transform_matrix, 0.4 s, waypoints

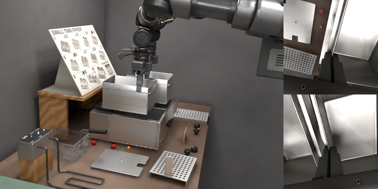R 616 -36 1046, 0 -1 -100, 14 -99 1, 3. L 577 137 1045, 0 0 -100, 14 -99 1, 3. Base. Camera 106 1235 1378, 37 -88 -29, -91 -40 6
right matrix: 0.990 0.139 0.003 0.616 0.139 -0.990 -0.007 -0.036 0.002 0.008 -1.000 1.046; gripper: 0.003
left matrix: 0.990 0.144 0.002 0.577 0.144 -0.990 -0.005 0.137 0.001 0.005 -1.000 1.045; gripper: 0.003
base: 0.000 0.000 0.000

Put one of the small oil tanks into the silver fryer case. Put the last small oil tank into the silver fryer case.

right matrix: 0.990 0.139 0.006 0.615 0.139 -0.990 -0.017 -0.036 0.003 0.017 -1.000 1.048; gripper: 0.000
left matrix: 0.989 0.145 0.000 0.529 0.145 -0.989 -0.017 0.130 -0.003 0.017 -1.000 1.047; gripper: 0.000
